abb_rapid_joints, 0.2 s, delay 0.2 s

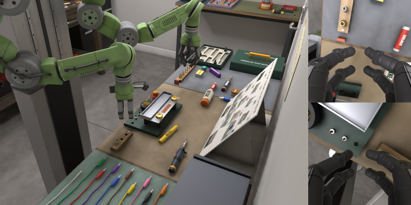R joints -43 -52 81 71 141 122 -122, 285 15 933, -2 5 -100, 55 -83 -6, 20, tips 18 -18 147, 18 18 146, -18 17 146, -18 -18 146. L joints 41 -23 68 70 116 153 -92, 361 439 994, 0 0 -100, 97 23 0, 14, tips 18 15 147, 18 -15 147, -18 -15 147, -18 15 147. Torso joints 815. Base. Camera 791 -670 1551, -41 72 -56, 87 49 1
T_ROB_R: MoveAbsJ [-43.4,-52.0,81.0,70.9,141.0,122.0,-121.7], vmax, fine, tool0;
T_ROB_R: g_MoveTo 20.1;
T_ROB_R: Set_thumb [18.5,-18.1,146.6];
T_ROB_R: Set_index [18.4,18.0,146.4];
T_ROB_R: Set_middle [-18.4,17.4,146.2];
T_ROB_R: Set_ring [-18.4,-17.5,146.1];
T_ROB_L: MoveAbsJ [40.8,-23.3,67.6,70.5,115.8,153.0,-91.9], vmax, fine, tool0;
T_ROB_L: g_MoveTo 14.2;
T_ROB_L: Set_thumb [18.4,15.2,147.0];
T_ROB_L: Set_index [18.4,-15.0,146.8];
T_ROB_L: Set_middle [-18.4,-15.1,146.9];
T_ROB_L: Set_ring [-18.4,15.2,146.8];
Set_torso [815.0];
Set_base [0.0,0.0,0.0];

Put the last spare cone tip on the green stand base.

T_ROB_R: MoveAbsJ [-25.1,-62.5,79.9,82.4,137.4,124.2,-141.7], vmax, fine, tool0;
T_ROB_R: g_MoveTo 19.8;
T_ROB_R: Set_thumb [18.5,-18.6,146.3];
T_ROB_R: Set_index [18.4,17.6,146.5];
T_ROB_R: Set_middle [-18.4,17.5,146.2];
T_ROB_R: Set_ring [-18.4,-17.6,146.0];
T_ROB_L: MoveAbsJ [40.8,-24.3,70.2,68.7,116.0,152.8,-91.7], vmax, fine, tool0;
T_ROB_L: g_MoveTo 14.7;
T_ROB_L: Set_thumb [18.4,14.8,147.0];
T_ROB_L: Set_index [18.4,-15.6,146.9];
T_ROB_L: Set_middle [-18.4,-15.2,146.9];
T_ROB_L: Set_ring [-18.4,15.3,146.8];
Set_torso [810.2];
Set_base [0.0,-0.2,0.0];
